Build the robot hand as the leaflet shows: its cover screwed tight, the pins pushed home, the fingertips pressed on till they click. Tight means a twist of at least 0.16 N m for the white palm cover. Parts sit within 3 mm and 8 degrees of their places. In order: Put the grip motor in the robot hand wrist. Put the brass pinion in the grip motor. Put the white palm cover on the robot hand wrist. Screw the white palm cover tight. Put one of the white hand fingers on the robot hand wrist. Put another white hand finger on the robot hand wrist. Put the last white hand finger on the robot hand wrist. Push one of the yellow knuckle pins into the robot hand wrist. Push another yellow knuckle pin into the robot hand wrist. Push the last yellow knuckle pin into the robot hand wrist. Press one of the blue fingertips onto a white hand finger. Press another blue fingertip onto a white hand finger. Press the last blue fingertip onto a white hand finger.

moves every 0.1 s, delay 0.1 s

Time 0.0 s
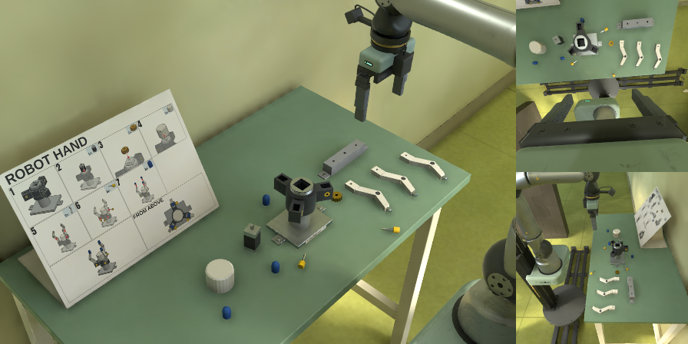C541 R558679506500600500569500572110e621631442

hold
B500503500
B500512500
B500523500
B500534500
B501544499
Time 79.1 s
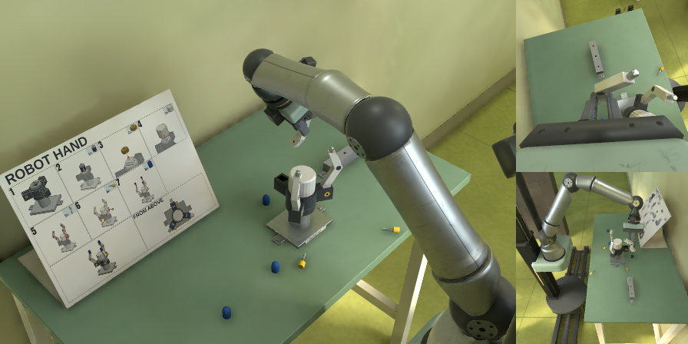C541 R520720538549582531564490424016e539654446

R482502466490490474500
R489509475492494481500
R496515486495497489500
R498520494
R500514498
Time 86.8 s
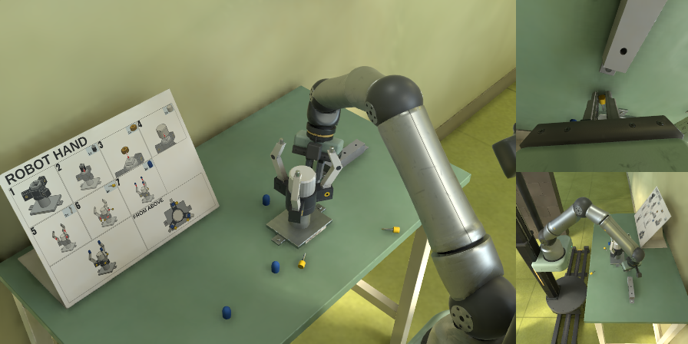C541 R533765544489595470593499463012e561664487

R498470497501507500500
R496465494501513500500
R495467490501519499500
R495474489501522499500
R492481488500518500500
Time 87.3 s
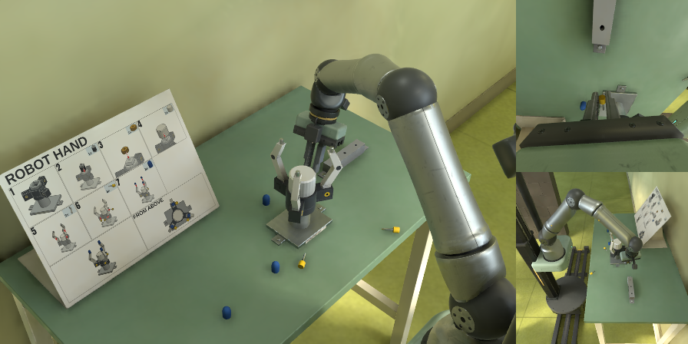C541 R531749541482595476580500439012e564653476

R490487488500512500500
R487494487500506500500
R487498486500502500500
R492499491500501500500
R497500497
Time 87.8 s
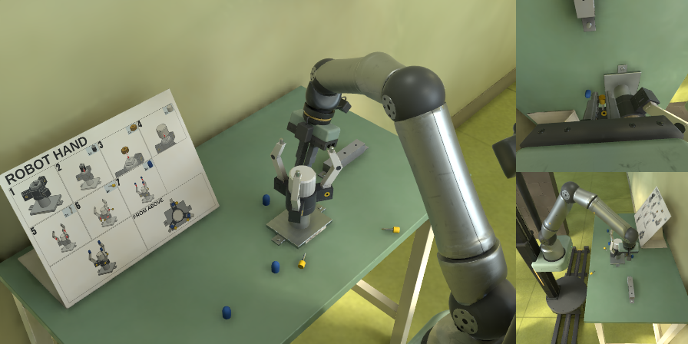C541 R525745534479595478572500430012e564649470

R499500500
hold
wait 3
R499500499
R498500497
R497500496
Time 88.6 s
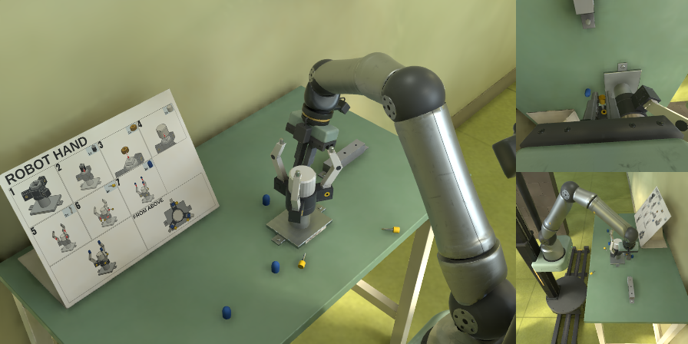C541 R524745534479595478571500430012e563649470

R497500496
R497500496
R497500496
R496500497
R496500496
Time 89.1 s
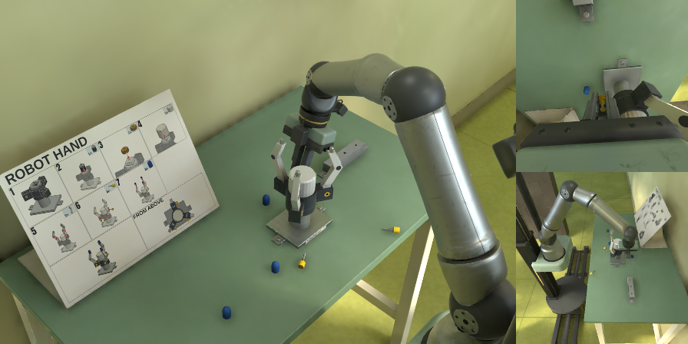C541 R523745532479595478571500430012e563649468

R496500496
R496499496
R497500496
R497500496
R497500497
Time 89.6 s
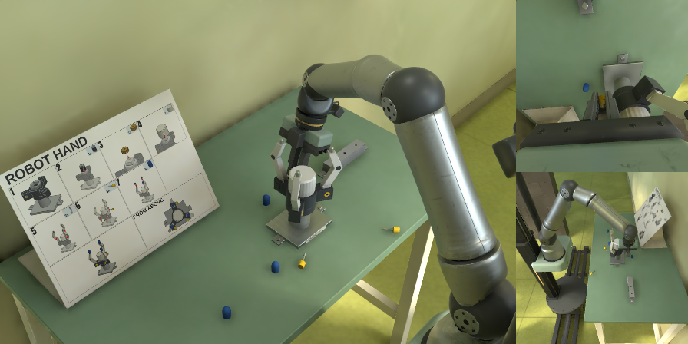C541 R521745529479595478571500430012e563648467

R496500496
R496500496
R497500496
R497500497
R496500496
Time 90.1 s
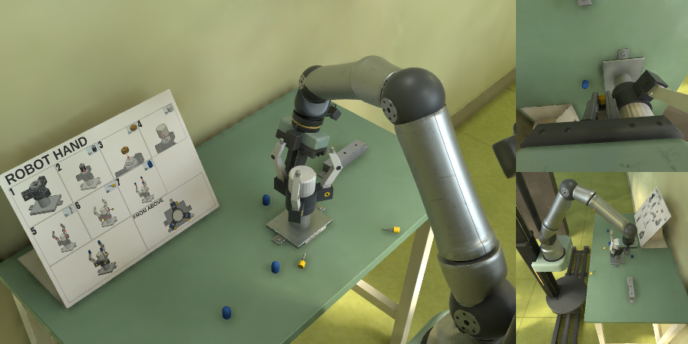C541 R519745528479595478571500430012e562648466

R495500495
R494500494499499501500
R493500493
R500500499500500500500
hold
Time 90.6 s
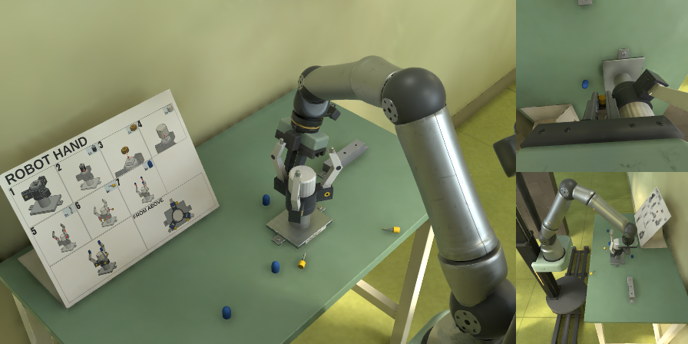C541 R519745528480596479571500430012e562647466

R499500499499500501500
hold
hold
hold
R500500500500500500500
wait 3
R500500500500500500510
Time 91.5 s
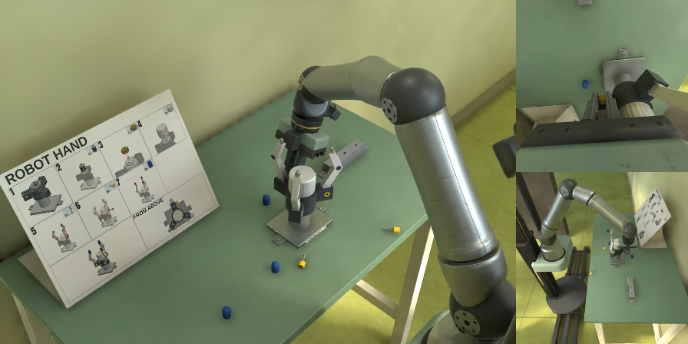C541 R519745528479596479571500430012e562648466

hold
hold
R502492501499500501500
R504481503499500501512
R514474507500502500500
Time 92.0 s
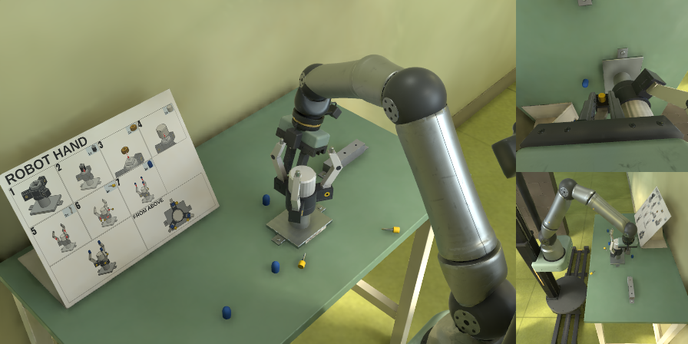C541 R520741528478595478571500430034e564647465

R525473509500506499500
R540481509500512499500
R553492509501518500500
R559501505501521500500
R560506500500522500500
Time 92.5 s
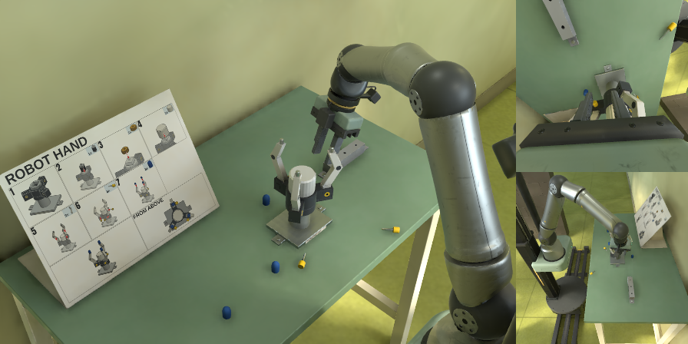C541 R543734533474596486551501414034e575640460

R556511490500522500500
R552517479500522501500
R546522469500521501500
R541526463499520501500
R534526462499518501500
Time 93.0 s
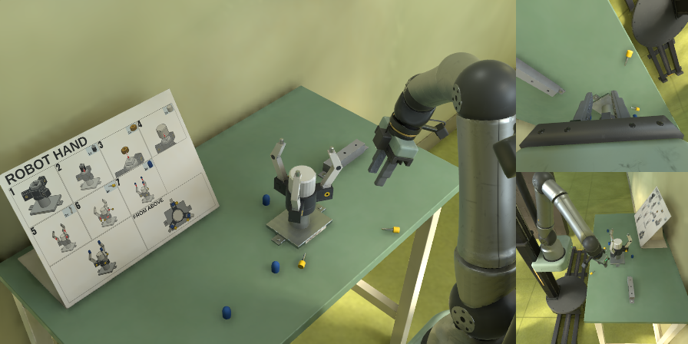C541 R570744520468595497512501401034e588634449

R531526465499516502500
R522527474499511501500
R512527486500506500500
R504520495
R502508499
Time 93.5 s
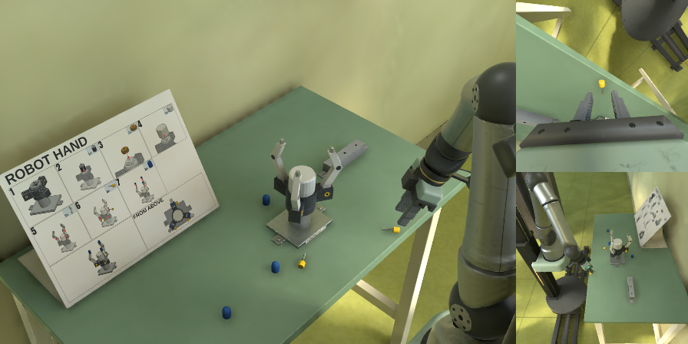C541 R580758508466594503494501400034e591634448

R500502500499500500500
hold
R500500500500500500500
hold
hold
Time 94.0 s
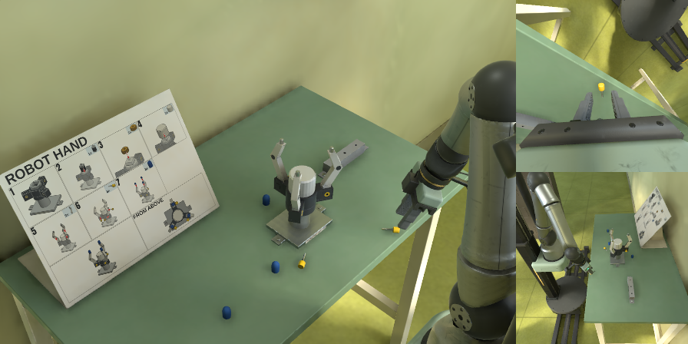C541 R580758508466594502494500400034e590634449

R500508500500502499500
R500516500500503499500
R500520500
R500519500500501500500
R500512500
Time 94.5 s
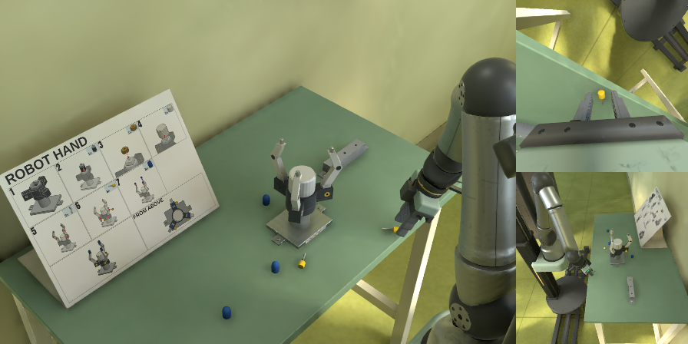C541 R580766508467594503491500400034e588636456

R500504500500500500466
R500501500
hold
hold
hold
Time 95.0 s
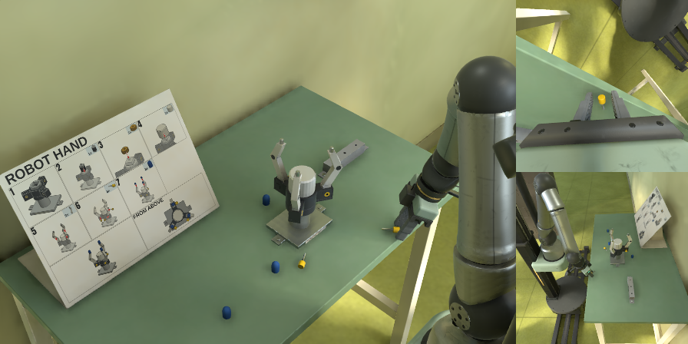C541 R580767508467594503491500400013e587637457

hold
R500499499
R500489499
R497476499500501500500
R484467494500502500500
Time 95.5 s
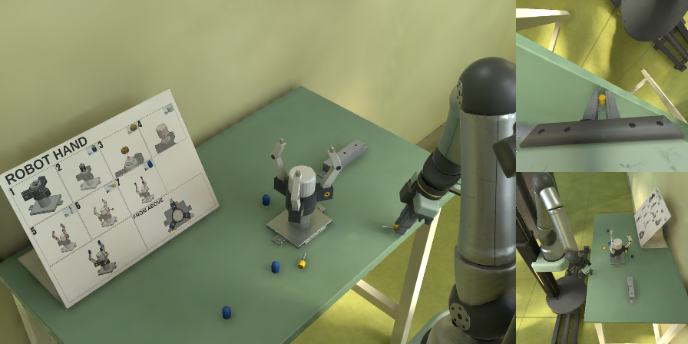C541 R580762508467594503490500401012e589635451

R469463489500503499500
R457466485500505499500
R450473483499506499500
R445484481499506499500
R445492481500506500500
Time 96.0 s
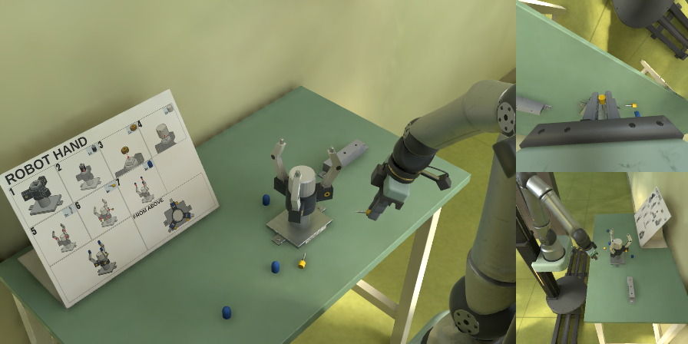C541 R556746499470595506481500402012e597631432

R454497486500505500500
R464498492500504501500
R471499499
R477500502
R486501502
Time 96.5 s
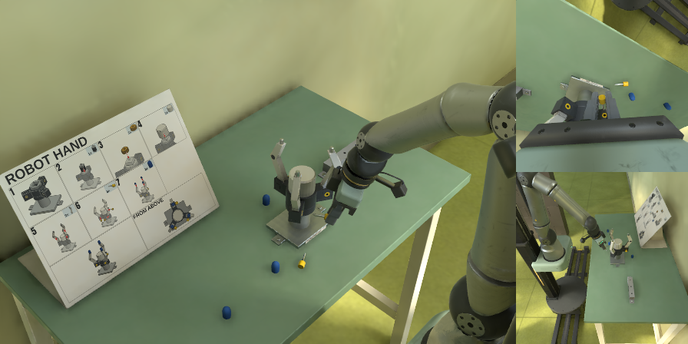C541 R537745496470595508476500403012e592631434

R495500501500500500500
hold
hold
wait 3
R499500500500500502500
R498501500501500505500
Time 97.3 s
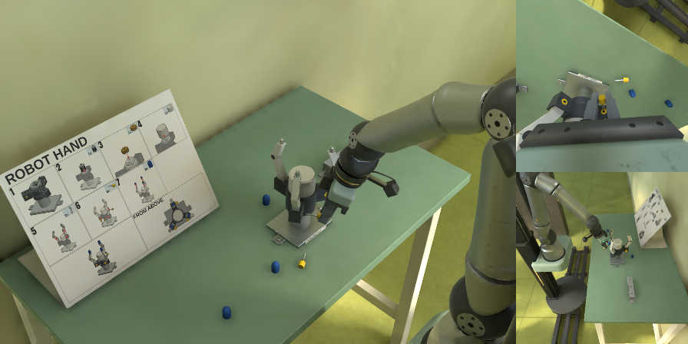C541 R535745496470595508476500403012e591631434

R498501501502500507500
R498500501502500508500
R497500501501500507500
R496500501
R495500501
